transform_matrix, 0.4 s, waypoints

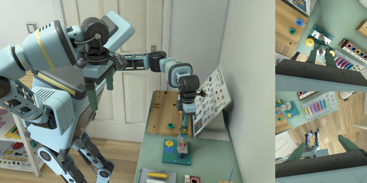R 328 -281 509, 0 0 -100, 0 -100 0, 110. L 573 38 210, 0 0 -100, 45 -89 -1, 27. Base. Camera 633 -846 904, -27 81 -52, 95 30 -2
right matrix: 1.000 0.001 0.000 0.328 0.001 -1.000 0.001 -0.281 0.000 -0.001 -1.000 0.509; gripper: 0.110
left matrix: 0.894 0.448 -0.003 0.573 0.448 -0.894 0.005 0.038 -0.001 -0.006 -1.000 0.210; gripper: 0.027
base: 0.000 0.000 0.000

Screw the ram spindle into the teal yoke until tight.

right matrix: 1.000 0.000 0.000 0.328 0.000 -1.000 0.000 -0.281 0.000 0.000 -1.000 0.508
left matrix: 0.913 -0.409 -0.007 0.574 -0.409 -0.913 0.005 0.038 -0.008 -0.002 -1.000 0.209; gripper: 0.000
